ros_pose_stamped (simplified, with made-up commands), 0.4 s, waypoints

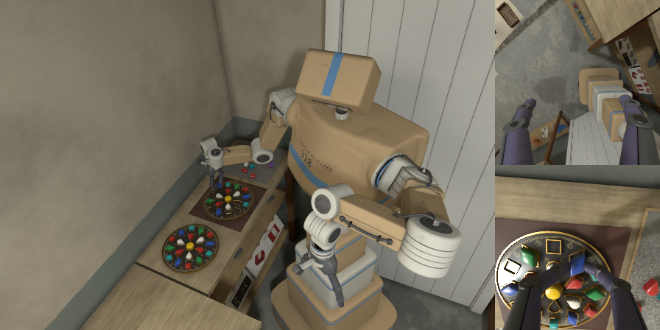R 257 -548 809, 0 1 -100, -84 -54 0, 17, tips 0 -17 146, 0 16 146. L 313 264 1110, 0 0 -100, 0 -100 0, 126, tips 0 75 146, 0 -74 147. Base. Camera 662 647 2001, -33 -68 -66, -84 52 -12
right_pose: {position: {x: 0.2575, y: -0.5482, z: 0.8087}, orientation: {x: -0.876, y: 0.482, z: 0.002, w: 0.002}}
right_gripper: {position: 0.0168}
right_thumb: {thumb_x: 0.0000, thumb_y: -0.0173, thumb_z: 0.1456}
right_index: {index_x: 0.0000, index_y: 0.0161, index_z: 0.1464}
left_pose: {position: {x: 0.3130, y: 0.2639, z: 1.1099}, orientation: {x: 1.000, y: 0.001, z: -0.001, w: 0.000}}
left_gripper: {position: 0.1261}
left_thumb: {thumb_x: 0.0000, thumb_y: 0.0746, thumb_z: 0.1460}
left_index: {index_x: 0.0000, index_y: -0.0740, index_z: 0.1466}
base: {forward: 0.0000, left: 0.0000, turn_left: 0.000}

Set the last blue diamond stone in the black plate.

right_pose: {position: {x: 0.2582, y: -0.5473, z: 0.8035}, orientation: {x: -0.877, y: 0.481, z: 0.001, w: 0.003}}
right_gripper: {position: 0.0018}
right_thumb: {thumb_x: 0.0000, thumb_y: -0.0070, thumb_z: 0.1415}
right_index: {index_x: 0.0000, index_y: 0.0004, index_z: 0.1399}
left_pose: {position: {x: 0.3128, y: 0.2639, z: 1.1100}, orientation: {x: 1.000, y: 0.001, z: 0.000, w: 0.001}}
